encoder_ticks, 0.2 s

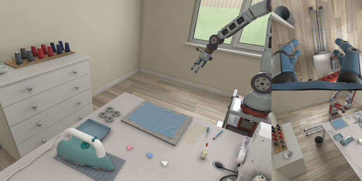R joints 109 5 132 0 20 76, 152 -436 966, -12 -37 -92, -99 11 9, 102, tips 18 -59 147, 18 59 147, -18 59 147, -18 -59 147. Torso joints 347. Base. Camera 1524 -148 1437, -75 -46 -47, -55 84 5
3290,2109,3547,2053,2278,2910,102,18,-59,147,18,59,147,-18,59,147,-18,-59,147,347,0,0,2048

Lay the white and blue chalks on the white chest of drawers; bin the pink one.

3237,2115,3582,2078,2130,2916,88,18,-54,147,18,48,147,-18,48,147,-18,-48,147,347,0,0,2048
